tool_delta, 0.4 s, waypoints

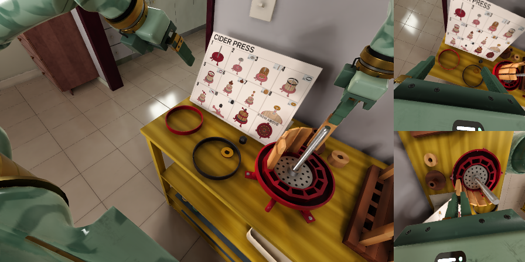R 322 299 304, -1 100 0, -60 -1 -80, 7. L -66 201 416, 36 77 53, 83 0 -56, 110. Base. Camera 1331, 0 75 66, 100 0 0

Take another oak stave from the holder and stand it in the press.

R495501525500500511493 L500501500 B500500501
